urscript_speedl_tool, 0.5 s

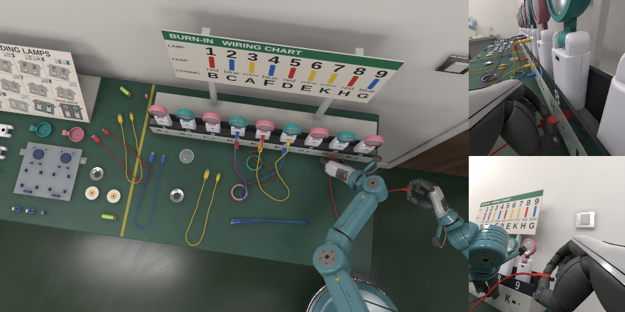R 574 1211 200, -73 49 48, 0 -70 72, 0, tips 18 35 106, 19 54 108, 7 44 68. L 363 1322 319, 5 83 56, 99 2 -13, 4, tips 17 -33 107, 18 -59 109, 6 -45 63. Base. Camera 1357, 1 97 24, 100 -1 0

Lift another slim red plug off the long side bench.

speedl(in_tool([0.000, 0.000, 0.000, 0.00, 0.00, 0.00]), a=5) # right
rq_move(255) # right
set_thumb([0.000, 0.000, 0.000]) # right
set_index([0.000, 0.000, 0.000]) # right
set_middle([0.000, 0.000, 0.000]) # right
speedl(in_tool([0.000, 0.000, 0.000, 0.00, 0.00, 0.00]), a=5) # left
rq_move(214) # left
set_thumb([-0.001, 0.021, 0.002]) # left
set_index([-0.003, -0.025, 0.001]) # left
set_middle([0.000, 0.002, 0.007]) # left
set_base([0.000, 0.000, 0.000])
